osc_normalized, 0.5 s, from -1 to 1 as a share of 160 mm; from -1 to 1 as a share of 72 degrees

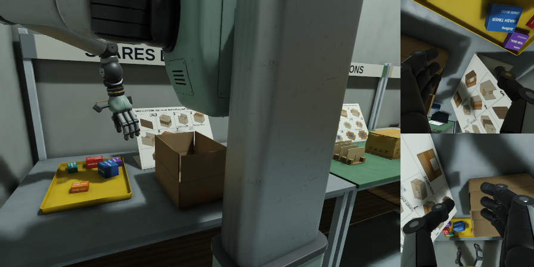R 472 -214 1095, 1 19 -98, -100 1 -1, 40, tips 0 -29 145, 23 28 147, 0 28 147, -23 28 147. L 504 186 1027, 5 -16 -99, 94 33 0, 84, tips 0 52 145, 23 -50 147, 0 -50 147, -23 -50 147. Base. Camera -376 304 1247, 86 -44 -25, -45 -89 3

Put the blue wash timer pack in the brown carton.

[0.000, 0.000, 0.000, 0.000, 0.000, 0.000, 0.37, 0.000, 0.000, 0.000, 0.000, 0.000, 0.000, 0.000, 0.000, 0.000, 0.000, 0.000, 0.000, 0.363, 0.339, -0.415, 0.000, 0.000, 0.000, -0.34, 0.000, 0.000, 0.000, 0.000, 0.000, 0.000, 0.000, 0.000, 0.000, 0.000, 0.000, 0.000, 0.000, 0.000, 0.000]
